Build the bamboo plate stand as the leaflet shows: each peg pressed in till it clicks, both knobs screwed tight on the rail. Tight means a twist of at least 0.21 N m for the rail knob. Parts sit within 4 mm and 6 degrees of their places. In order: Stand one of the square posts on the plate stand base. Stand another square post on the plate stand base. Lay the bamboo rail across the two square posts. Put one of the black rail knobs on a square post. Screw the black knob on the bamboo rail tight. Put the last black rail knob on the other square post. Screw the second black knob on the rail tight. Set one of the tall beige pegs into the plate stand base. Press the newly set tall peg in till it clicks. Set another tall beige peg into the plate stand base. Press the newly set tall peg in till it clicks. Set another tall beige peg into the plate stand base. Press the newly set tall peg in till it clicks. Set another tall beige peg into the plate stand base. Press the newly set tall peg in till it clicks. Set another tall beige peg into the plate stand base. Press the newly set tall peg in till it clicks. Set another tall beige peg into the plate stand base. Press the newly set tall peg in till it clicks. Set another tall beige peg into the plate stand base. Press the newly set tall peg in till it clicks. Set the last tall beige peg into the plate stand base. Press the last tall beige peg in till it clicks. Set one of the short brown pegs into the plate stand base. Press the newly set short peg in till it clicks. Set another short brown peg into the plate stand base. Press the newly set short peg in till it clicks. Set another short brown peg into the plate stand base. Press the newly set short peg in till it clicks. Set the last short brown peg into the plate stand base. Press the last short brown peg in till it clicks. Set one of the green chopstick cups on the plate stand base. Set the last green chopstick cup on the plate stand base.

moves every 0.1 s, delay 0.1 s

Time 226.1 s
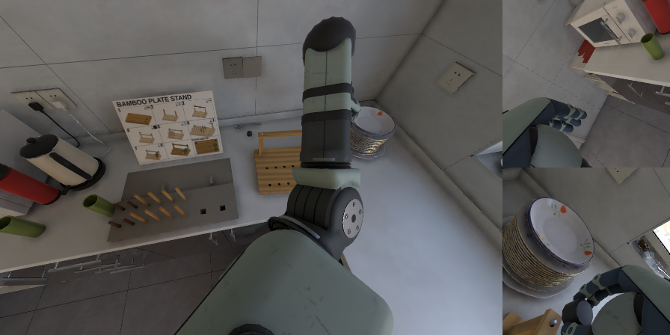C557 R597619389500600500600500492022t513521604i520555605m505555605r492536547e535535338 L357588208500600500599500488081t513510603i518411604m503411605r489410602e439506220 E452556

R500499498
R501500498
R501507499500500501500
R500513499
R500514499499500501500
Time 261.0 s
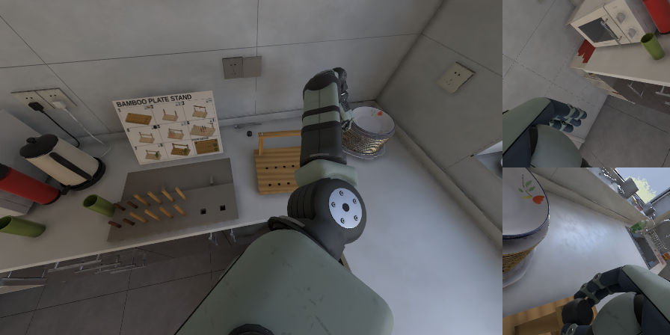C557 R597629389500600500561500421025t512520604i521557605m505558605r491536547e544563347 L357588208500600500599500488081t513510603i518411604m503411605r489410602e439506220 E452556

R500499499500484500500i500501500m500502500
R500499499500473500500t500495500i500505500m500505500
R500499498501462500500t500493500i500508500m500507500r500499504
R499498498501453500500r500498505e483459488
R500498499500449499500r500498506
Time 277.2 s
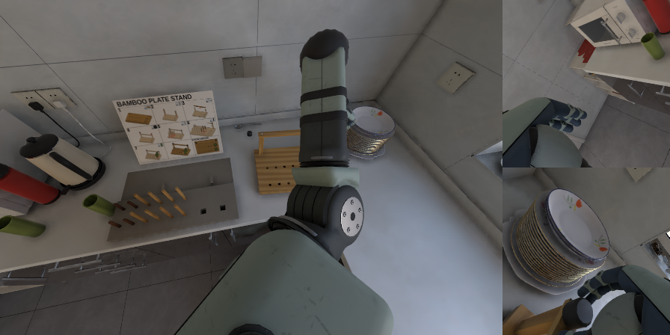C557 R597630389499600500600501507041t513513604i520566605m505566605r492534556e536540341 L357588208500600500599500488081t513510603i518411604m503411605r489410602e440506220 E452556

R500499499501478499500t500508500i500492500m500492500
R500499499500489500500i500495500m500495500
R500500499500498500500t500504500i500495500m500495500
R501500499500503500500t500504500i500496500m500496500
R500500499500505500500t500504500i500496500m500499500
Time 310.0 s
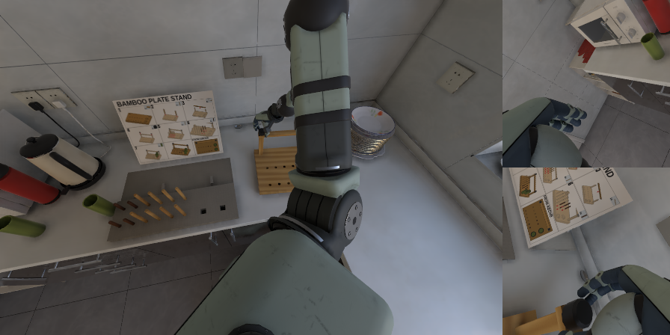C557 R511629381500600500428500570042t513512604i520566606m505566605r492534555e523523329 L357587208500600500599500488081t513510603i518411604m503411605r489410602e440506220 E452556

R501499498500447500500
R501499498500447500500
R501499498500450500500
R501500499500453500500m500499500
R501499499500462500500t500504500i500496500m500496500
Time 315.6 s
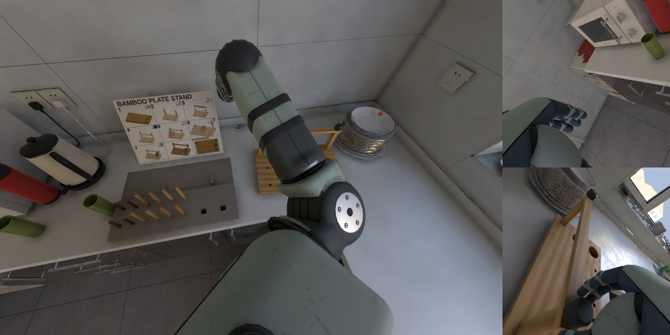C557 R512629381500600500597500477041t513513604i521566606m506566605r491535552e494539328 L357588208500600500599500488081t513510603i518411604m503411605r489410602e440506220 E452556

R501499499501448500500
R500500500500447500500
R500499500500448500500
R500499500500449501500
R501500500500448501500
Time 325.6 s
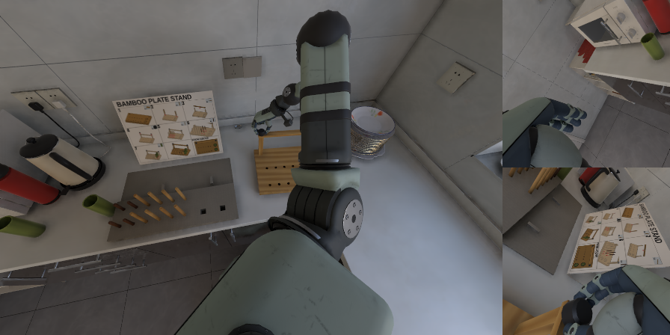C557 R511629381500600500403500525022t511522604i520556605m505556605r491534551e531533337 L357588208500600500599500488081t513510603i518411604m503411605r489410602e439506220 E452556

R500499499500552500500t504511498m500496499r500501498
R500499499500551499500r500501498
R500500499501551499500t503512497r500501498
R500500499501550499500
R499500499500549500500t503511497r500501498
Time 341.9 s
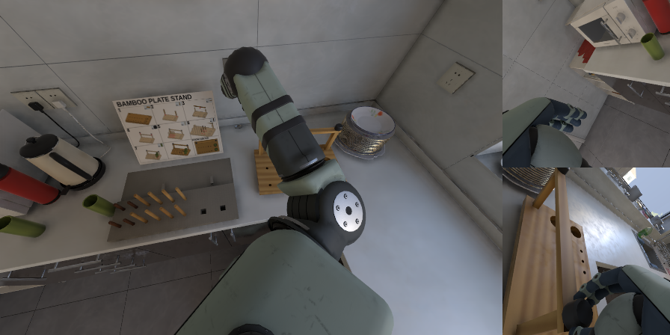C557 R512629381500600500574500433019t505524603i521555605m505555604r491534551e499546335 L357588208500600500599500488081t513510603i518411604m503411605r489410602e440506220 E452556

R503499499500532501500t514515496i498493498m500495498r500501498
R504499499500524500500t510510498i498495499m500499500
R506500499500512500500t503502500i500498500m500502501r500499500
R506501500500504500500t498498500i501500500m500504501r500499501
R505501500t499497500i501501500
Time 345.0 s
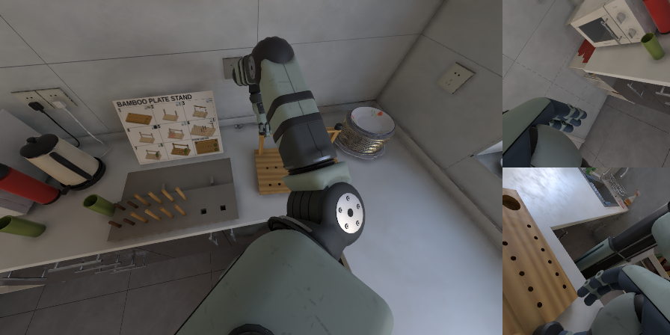C557 R514622375500600500531500405041t512512604i520566605m505566605r491534555e511542338 L357588208500600500599500488081t513510603i518411604m503411605r489410602e440506220 E452556

R501507497
R501506498
R501505499
R501506499
R501506499500500500500t501500501
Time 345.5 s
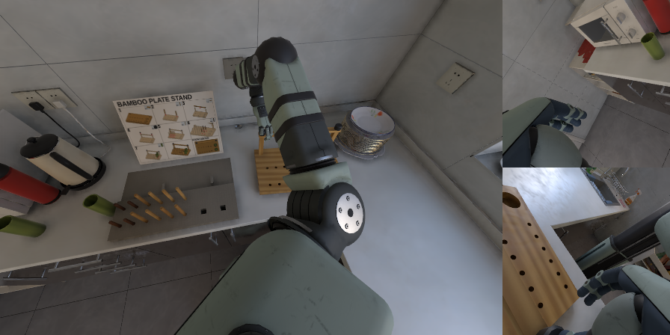C557 R514625375500600501531501405040t512513604i520566605m505566605r491534555e512543340 L357588208500600500599500488081t513510603i518411604m503411605r489410602e440506221 E452556

Rt501499501
hold
hold
hold
R502496499
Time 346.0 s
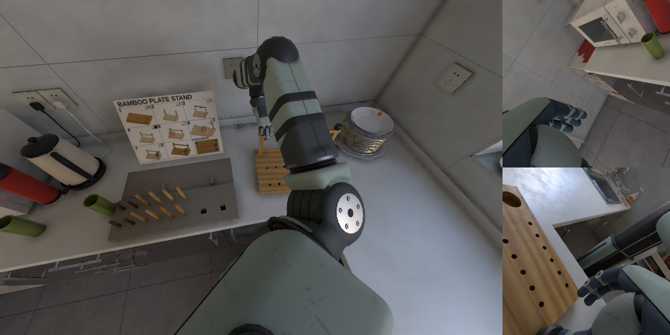C557 R514625375500600502531502405040t513513604i520566605m505566605r491534555e513542340 L357588208500600500599500488081t513510603i518411604m503411605r489410602e440506221 E452556

R501487499498499500500t500498501
R498482498499497500500
R495483495499494500500t500502500i500498500m500498500
R491486491500490500500t500506499i500495500m500495500
R488491489500486500500
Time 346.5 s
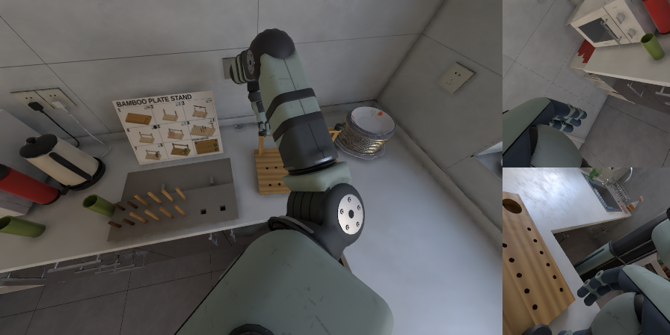C557 R513618373500600500537500407040t513513605i520565605m505565605r491534555e510539336 L357588208500600500599500488081t513510603i518411604m503411605r489410602e440506220 E452556

R486494488500483500500i500499500m500499500
R484497488500482500500t500511499i499496500m500496499r500500499
R484498488500482500500t500501500i500499500m500499500r500500501
R485498488500482500500t500505499i500496499m500496499r501500500
R485499488499481500500t500496500i500501500m500501500r500500501
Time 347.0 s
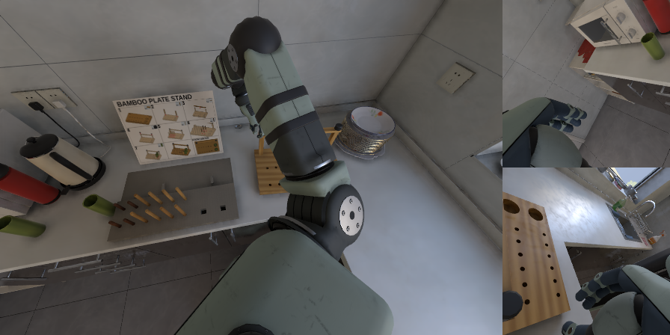C557 R505616368500600500565500424026t513521604i520560605m505560605r491534555e502533329 L357588208500600500599500488081t513510603i518411604m503411605r489410602e440506220 E452556

R485500488499481501500
R486500489500482501500m500502501
R486500489500482500500t500498501e486494482
R486501489500481500500e484495481
R485501489500481500500e486495482
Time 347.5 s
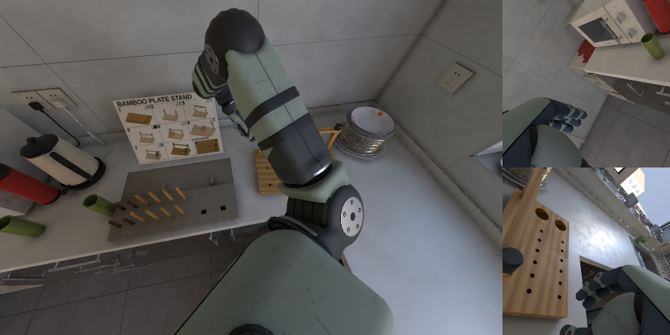C557 R496616362500600499587500451031t513518604i520561605m505561605r491534556e495528321 L357588208500600500599500488081t513510603i518411604m503411605r489410602e440506220 E452556

R485501489500481501500e487496483
R486501489500482501500
R486502489500482500500
R486502490500481500500
R486502490500481500500
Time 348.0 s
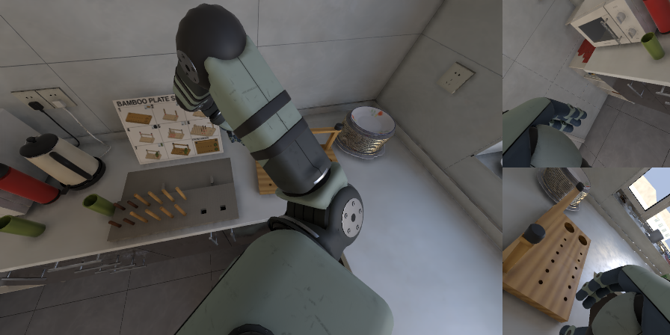C557 R488617357500600499599500485031t513518605i520561605m505561605r491534556e488525311 L357587208500600500599500488081t513510603i518411604m503411605r489410602e440506220 E452556

R486502490500482501500
R486502490500481501500
R486502490499481500500
R486503490500482500500
R486503490500482501500
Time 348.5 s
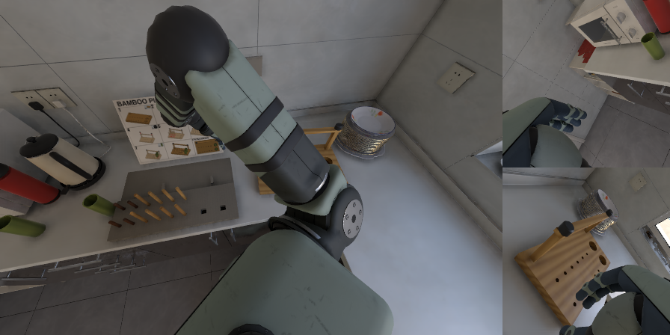C557 R479618352500600498598501521031t513518605i520561605m505561605r491534556e484524302 L357587208500600500599500488081t513510603i518411604m503411605r489410602e440506221 E452556

R486503490500481500500e496499490
R486503491500482500500e499499496
R486503491500482501500e500499498
R485503491500481501500e500499498
R485504490500481500500e499500498
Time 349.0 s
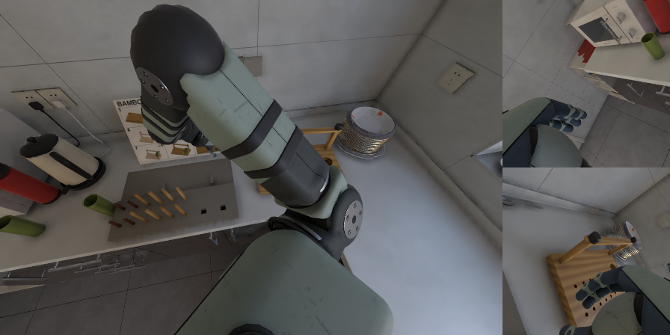C557 R470620347499600498584501554031t513518605i520561605m505561605r491534556e483522297 L357588208500600500599500488081t513510603i518411604m503411605r489410602e440506221 E452556

R485504490500482500500e499501499
R485504490500482500500e499501500
R485504491500482501500e500501502
R485504491500482501500e500501502
R485505490499481500500e498501499
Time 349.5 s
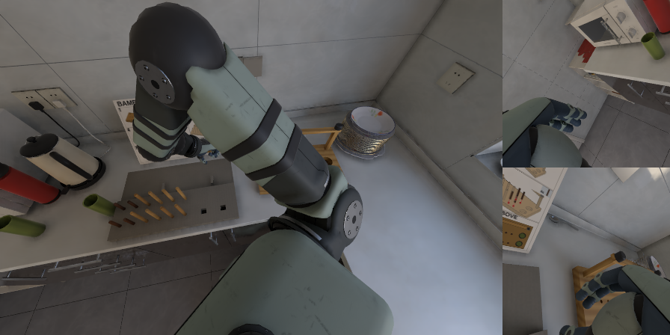C557 R461623342500600498561501579031t513518605i520561605m505561605r491534556e483522296 L357588208500600500599500488081t513510603i518411604m503411605r489410602e440506221 E452556

R485505490500481500500e498502502
R484505490500481501500e498503503
R484505490500482501500e497502499
R484505490500482500500e497503501
R484505489500482500500e499504505
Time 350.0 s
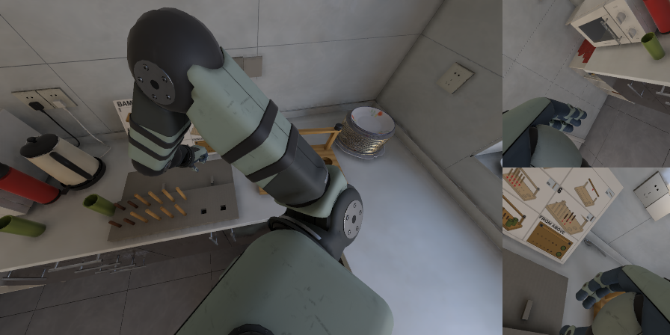C557 R452626336500600498529501596031t513518605i520561605m505561605r491534556e482523296 L357588208500600500599500488081t513510603i518411604m503411605r489410602e440506221 E452556

R483505489500481501500
R483506489500481501500
R483507489500481501500
R482507488499482501500e496505502
R482507488499482501500e497507510
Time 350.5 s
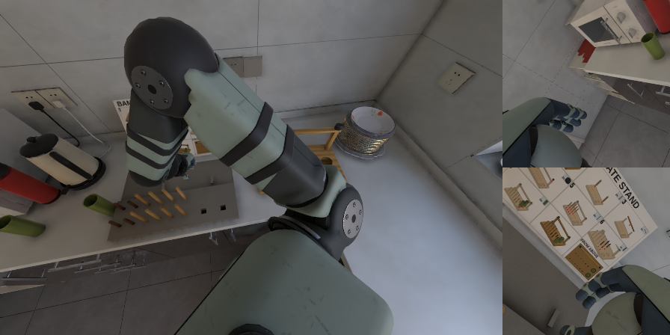C557 R442629330500600499494501600031t513518605i520561605m505561605r491534556e480524296 L357588208500600500599500488081t513510603i518411604m503411605r489410602e440506221 E452556

R482508489500481500500e496508509
R483510488500481500500e495509505
R484510488500483501500e495510507
R486510490500486501500e496511512
R490511492500489501500e495512510
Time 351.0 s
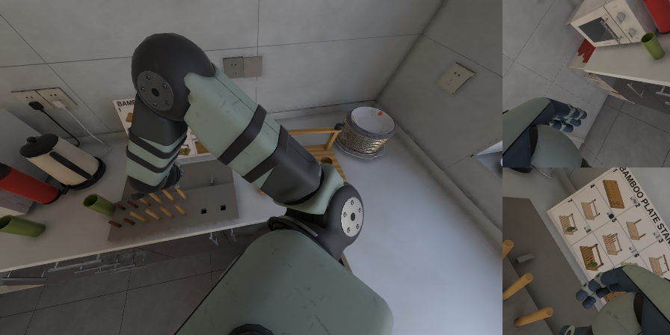C557 R432634324501600499461502592031t513518605i520561605m505561605r491534556e478528299 L357588208500600500599500488081t513510603i518411604m503411605r489410602e440506221 E452556

R494511495500493501500
R497506498
R500501499500499500500
hold
R502499500
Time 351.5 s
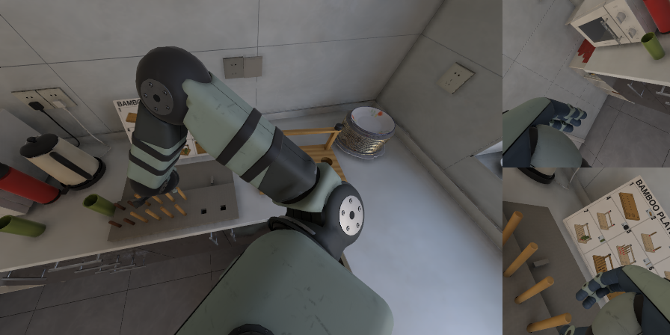C557 R429638322500600499453501588031t513518605i520561605m505561605r491534556e477532301 L357588208500600500599500488081t513510603i518411604m503411605r489410602e440506221 E452556

hold
hold
R502500501
R502500502
hold
hold
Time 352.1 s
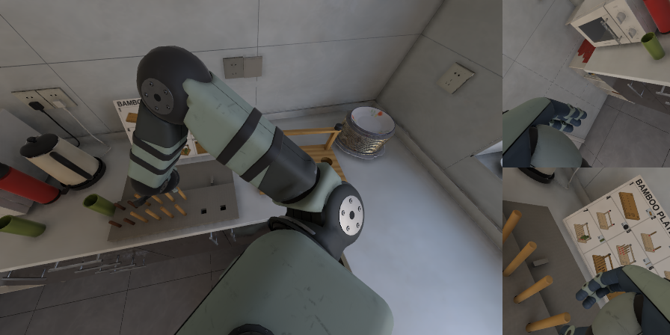C557 R429638323500600499453501588031t513518605i520561605m505561605r491534556e477532302 L357588208500600500599500488081t513510603i518411604m503411605r489410602e440506221 E452556

hold
R502506500t500504500i500498500m500497500
R502512501501500501500t500507500i500495500m500493500
R501514501t500510500i500491500m500491500
R501512500t500506500i500490500m500492500e495514507
R502510500t500505500i500496500m500494500e497513510
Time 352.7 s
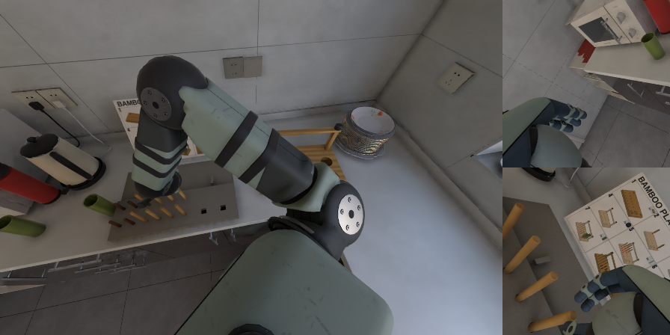C557 R429643323500600500453500588019t513524605i520556605m505555606r491534556e475535302 L357588208500600500599500488081t513510603i518411604m503411605r489410602e440506221 E452556

R502508500t500505500i500495500m500495500e498511509
Rt500505499i500499500m500498499r500500499e499507505
Rt500501500m500498500r501500500
Rt500503499i500499499m500498499
Rt500507498i499496499m500496499r500500499
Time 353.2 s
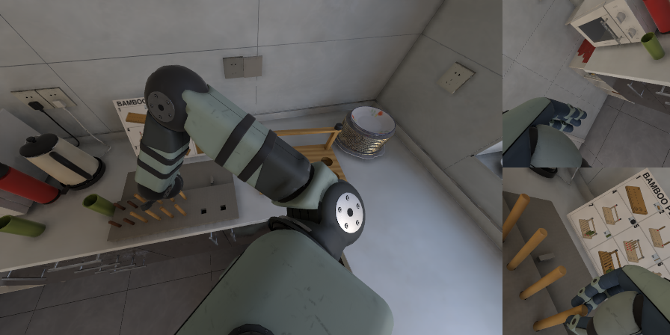C557 R429646323500600500453500588007t513529605i520550605m505549605r492534555e474539305 L357587208500600500599500488081t513510603i518411604m503411605r489410602e440506220 E452556

Rt501510497i499495499m500495498r500500497
hold
R501494500t501508497r500500498
R501488500t501506498i500497499m499497499r500500498
R502484500t500505499m499498499r500500498
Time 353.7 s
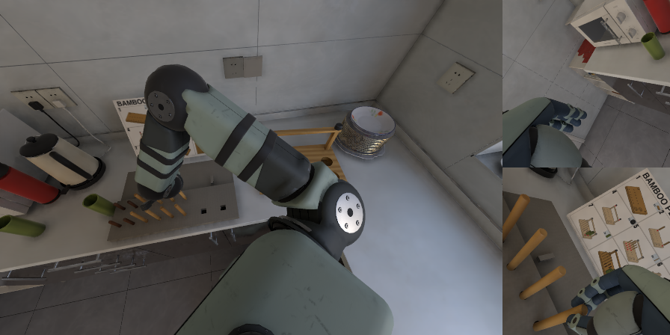C557 R429645323500600500453500588005t513531604i520549605m506547605r492534553e474538305 L357587208500600500599500488081t513510603i518411604m503411605r489410602e441506220 E452556

R502483500t500504499r500500498
R502485500r500501499
R501488500t501504499i499498499
Rt501503499m501500500
R501498500r500500501
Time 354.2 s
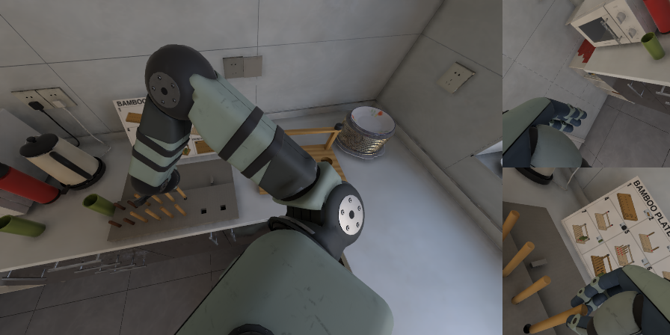C557 R429637323500600500453500588005t512530605i520549605m505547605r492534550e478532305 L357587208500600500599500488081t513510603i518411604m503411605r489410602e440506221 E452556

hold
Rt500504499m500498499
Rt501505499i500497499
Rr500500499e496497490
Re493494479
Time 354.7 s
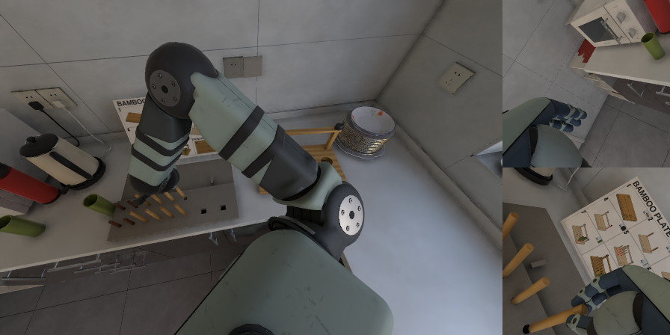C557 R429637323500600500453500588005t513530605i520549605m506547605r492534551e478532305 L357587208500600500599500488081t513510603i518411604m503411605r489410602e440506221 E452556

Re493494475
R502499500t500505498i499496499e494496476
R502491500t501507498m500497499r499501499e501493488
R503482501500501500500e509489498
R506474507r500501498
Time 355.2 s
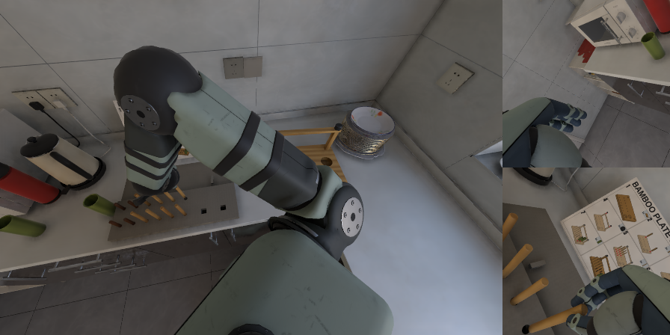C557 R429636323500600500453500588005t513531604i520549605m506547605r492535550e476529294 L357588208500600500599500488081t513510603i518411604m503411605r489410602e440506221 E452556

R511469514
R518467522
R525468530
R529471533
R533474535
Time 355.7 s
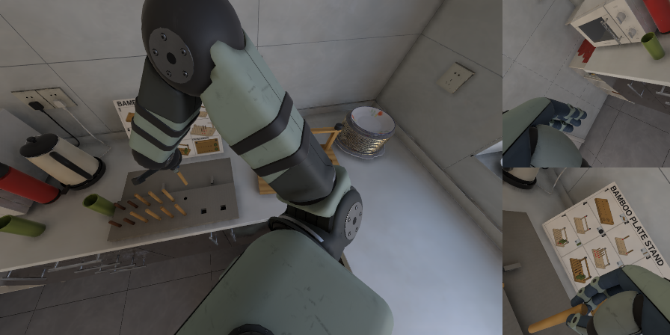C557 R436620332500600500453500589005t513531604i520549605m506547605r492536548e489517298 L357588208500600500599500488081t513510603i518411604m503411605r489410602e440506221 E452556

R535477534500501500500
R537478532
R539479530
R540481528
R542483527
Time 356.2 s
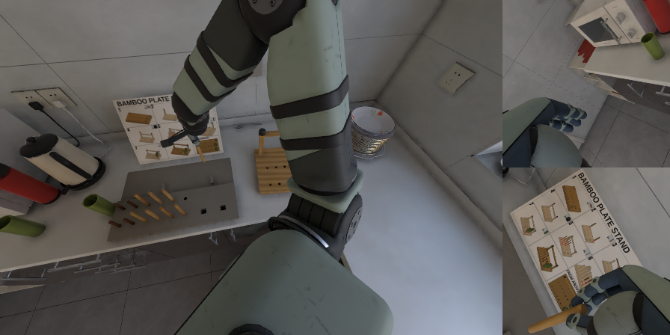C557 R455607350499600499454500589005t513531604i520549605m506547605r492536548e511509305 L357587208500600500599500488081t513510603i518411604m503411605r489410602e440506220 E452556

R545484526500501499500
R546486523
R545488519e530495494
R540491515e496488474
R534492511501501500500e477488469
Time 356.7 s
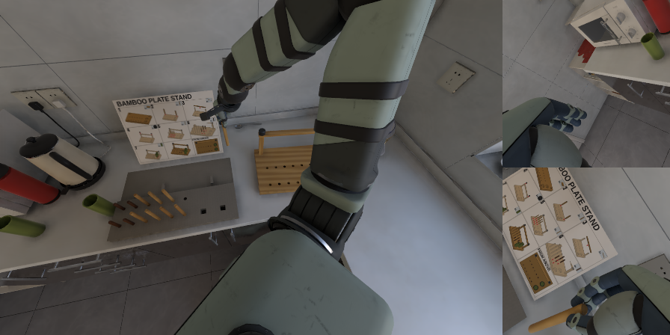C557 R479600363500600499455501589005t513531604i520549605m506547605r492536548e532506306 L357587208500600500599500488081t513510603i518411604m503411605r489410602e440506220 E452556

R529492507e481493479
R535493507500501500500e490496487
R546494509e496498493
R552497508e501500498
R554499506e503501503
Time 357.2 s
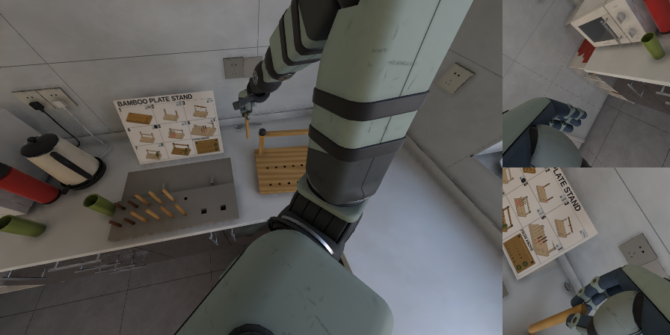C557 R499596369500600500456500590005t513531604i520549605m506547605r492536548e526502296 L357588208500600500599500488081t513510603i518411604m503411605r489410602e440506221 E452556

R554502502500501500500e501502507
R552506498e500504512
R551511495i499495498e501506518
R549516493e503509525
R546522491500501500500e504513532
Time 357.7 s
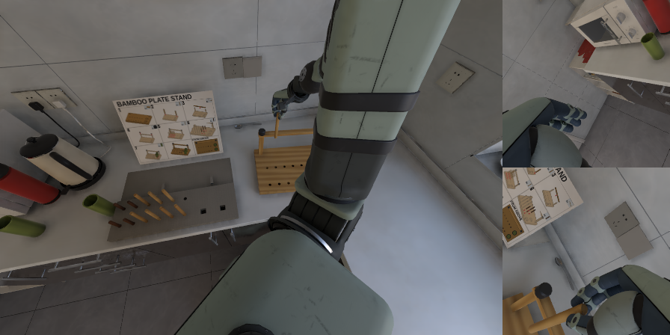C557 R527599369500600500456500590005t513531605i520549605m506547605r492536548e527503300 L357588208500600500599500488081t513510603i518411604m503411605r489410602e440506221 E452556

R542529490e506519538
R534536490e510525542
R526542490e520527539
R519543492e526526532
R512541494
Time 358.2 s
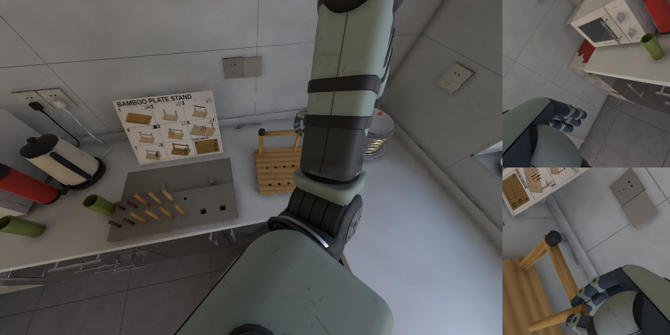C557 R547616364500600500457500590005t513531605i520549605m506547605r492536548e533514320 L357588208500600500599500488081t513510603i518411604m503411605r489410602e439506220 E452556

R506533496
R502523498
R500513498
R499504498500501500500
hold
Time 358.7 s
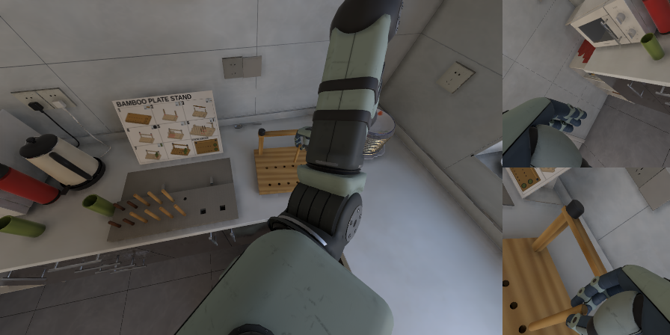C557 R551632363500600500457500590005t513531605i520549605m506547605r492536548e542524329 L357587208500600500599500488081t513510603i518411604m503411605r489410602e439506220 E452556

hold
hold
hold
hold
R499499497t502507498
hold
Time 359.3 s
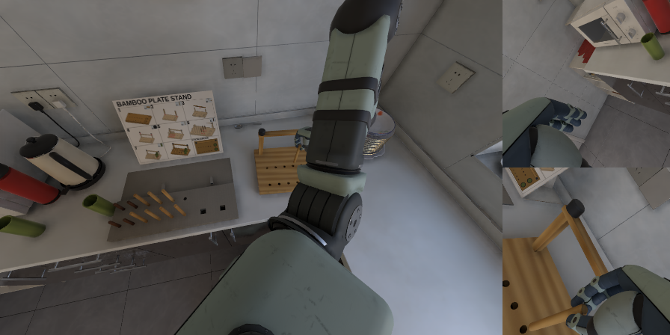C557 R550632363500600500458500591005t513531605i520549605m506547605r492536548e542524329 L357587208500600500599500488081t513510603i518411604m503411605r489410602e439506220 E452556

hold
hold
R501505498
R501512498
R501513498
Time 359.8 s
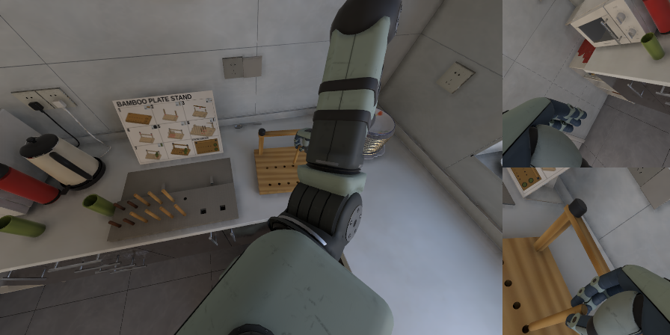C557 R550634362500600500458500591005t513531605i520549605m506547605r492536548e543525330 L357587208500600500599500488081t513510603i518411604m503411605r489410602e440506221 E452556

R501510499
R500505499
hold
R500499498
hold
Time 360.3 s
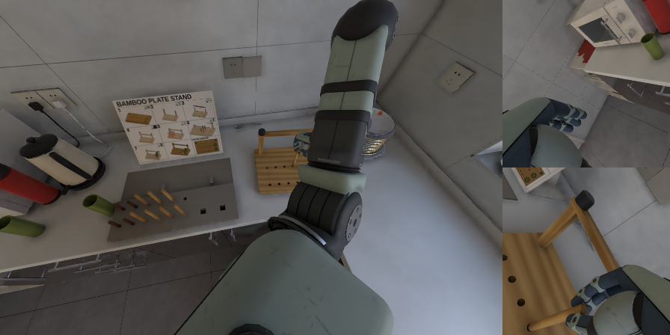C557 R550638362500600500458500591005t513531605i520549605m506547605r492536548e545528332 L357587208500600500599500488081t513510603i518411604m503411605r489410602e439506220 E452556

hold
R501501499
R501502500
R501502500
R500502499
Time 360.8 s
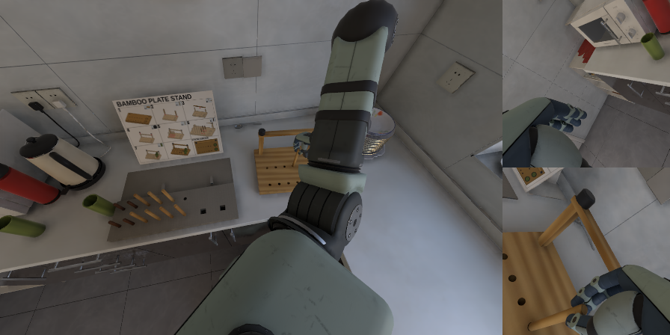C557 R551639362500600500458500591005t513531605i520549605m506547605r492536548e546529332 L357587208500600500599500488081t513510603i518411604m503411605r489410602e439506220 E452556

R500503498
R500503498
R500503498
R500504498
hold
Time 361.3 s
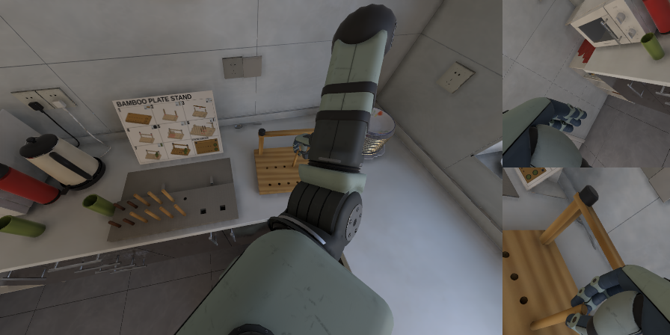C557 R551641362500600500458500591005t513531605i520549605m506547605r492536548e547530333 L357587208500600500599500488081t513510603i518411604m503411605r489410602e439506220 E452556

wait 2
R500501498
R500502498t501505498i499497499m500499499
Rt500502500i500499500m500499500
R501500499t500499500i500501500m500501500
hold
Rt500499500i500501500m500501500
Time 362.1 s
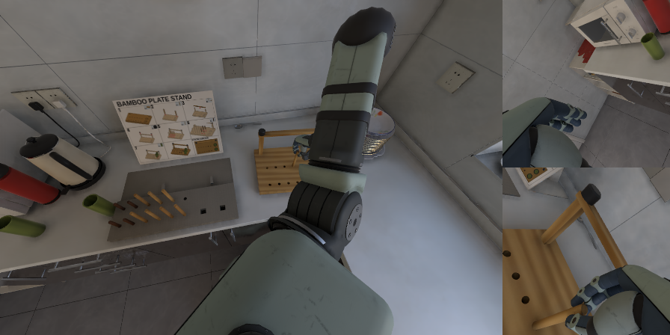C557 R551642362500600500458500591007t513529605i521550605m506547605r492536548e547531334 L357587208500600500599500488081t513510603i518411604m503411605r489410602e439506221 E452556

Rt500499500i500501500m500502500
Rt500497500i500503500m500504500
Rt500493500i500507500m500508500r500499502
Rt500491500i500510500m500510500r500499504
Rt500490499i500510500m500510500r500498505
Ri499506500r500499504
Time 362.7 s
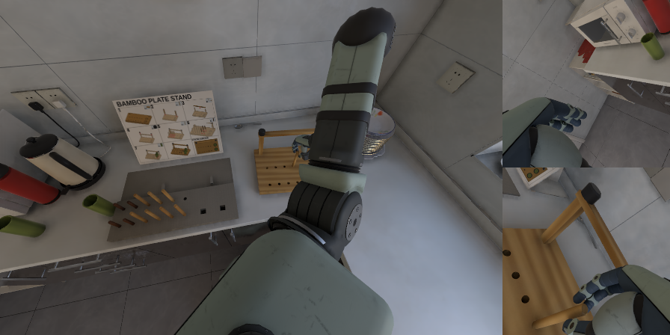C557 R551642362500600500458500591021t513523605i521557605m506555605r492535550e547531334 L357587208500600500599500488081t513510603i518411604m503411605r489410602e439506220 E452556

Rt500496500i499502500r500500503
Rr500500502
hold
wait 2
R500497499
R500493499
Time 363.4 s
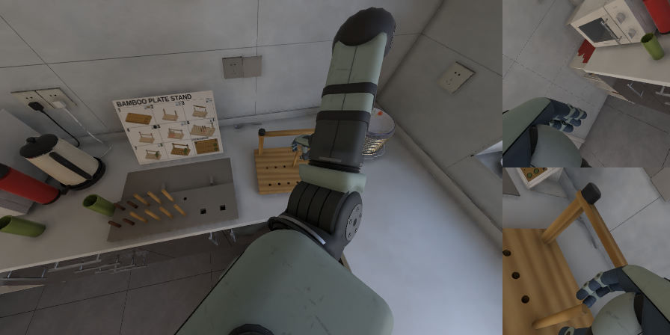C557 R551642362500600500458500591034t513516605i520562605m506562605r492534555e547531334 L357587208500600500599500488081t513510603i518411604m503411605r489410602e439506220 E452556

R500488499
R497482502
R495479506
R494485510
R493493512
